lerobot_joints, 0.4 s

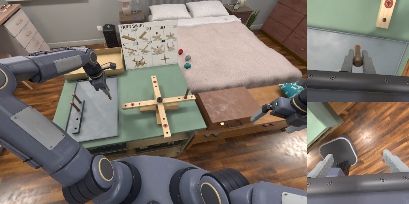R joints -17 -12 -37 106 -27 77 1, 287 -419 253, 0 0 -100, -30 -95 0, 110. L joints 27 25 25 94 -28 63 -64, 474 296 155, 3 -10 -99, -95 -32 0, 18. Torso joints 489. Base. Camera 44 6 693, 57 5 -82, 8 -100 0
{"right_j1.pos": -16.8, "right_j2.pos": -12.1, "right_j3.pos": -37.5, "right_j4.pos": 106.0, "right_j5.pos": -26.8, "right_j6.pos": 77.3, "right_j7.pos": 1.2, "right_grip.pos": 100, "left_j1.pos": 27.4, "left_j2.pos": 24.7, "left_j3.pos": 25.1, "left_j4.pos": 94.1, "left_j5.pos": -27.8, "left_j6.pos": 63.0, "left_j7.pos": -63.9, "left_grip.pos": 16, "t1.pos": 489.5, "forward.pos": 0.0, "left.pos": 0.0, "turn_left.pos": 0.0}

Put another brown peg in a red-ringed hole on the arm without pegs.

{"right_j1.pos": -16.8, "right_j2.pos": -12.1, "right_j3.pos": -37.5, "right_j4.pos": 106.0, "right_j5.pos": -26.8, "right_j6.pos": 77.3, "right_j7.pos": 1.2, "right_grip.pos": 100, "left_j1.pos": 13.8, "left_j2.pos": 34.2, "left_j3.pos": 25.0, "left_j4.pos": 83.5, "left_j5.pos": -30.8, "left_j6.pos": 67.9, "left_j7.pos": -52.2, "left_grip.pos": 0, "t1.pos": 489.5, "forward.pos": -0.2, "left.pos": 0.1, "turn_left.pos": 0.0}
